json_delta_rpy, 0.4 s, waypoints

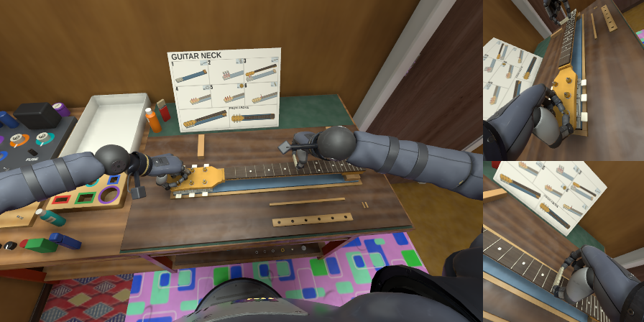R 478 -243 969, 0 0 -100, 100 -8 0, 24, tips 16 20 124, 16 72 125, 6 45 63, -10 43 56, -22 42 51. L 487 138 907, 1 -2 -100, -41 91 -2, 2, tips 21 -34 107, 18 -57 109, 7 -45 63, -10 -42 56, -22 -42 51. Base. Head -9 54. Camera 123 -11 1493, 58 -9 -81, -16 -99 0

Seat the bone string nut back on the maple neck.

{"right": {"position": {"x": -0.2, "y": -0.4, "z": 0.1}, "grip": 0.09, "thumb": {"thumb_x": 1.2, "thumb_y": 14.3, "thumb_z": -2.4}, "index": {"index_x": 1.3, "index_y": -13.3, "index_z": -2.8}, "middle": {"middle_x": 0.0, "middle_y": 0.0, "middle_z": -0.1}, "ring": {"ring_x": -0.2, "ring_y": 0.2, "ring_z": -0.2}, "little": {"little_x": 0.6, "little_y": -0.8, "little_z": 0.2}}, "left": {"position": {"x": -3.0, "y": -1.5, "z": -1.1}, "rotation": {"roll": 0.0, "pitch": 0.0, "yaw": 1.3}, "grip": 0.00, "thumb": {"thumb_x": -2.0, "thumb_y": -6.2, "thumb_z": -3.0}, "index": {"index_x": 1.1, "index_y": 7.0, "index_z": -4.0}, "middle": {"middle_x": 0.0, "middle_y": 0.8, "middle_z": 0.5}, "ring": {"ring_x": 0.2, "ring_y": -0.1, "ring_z": -0.4}, "little": {"little_x": 0.4, "little_y": 0.0, "little_z": 0.0}}}
